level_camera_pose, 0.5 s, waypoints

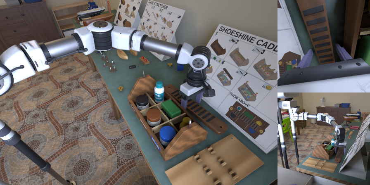R 180 502 473, 0 100 0, -85 0 -53, 76. Base. Camera 514, -6 66 75, 100 9 0
R545626368500600500415500447076 B500500500

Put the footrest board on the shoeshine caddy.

R545625368499600501415499447043
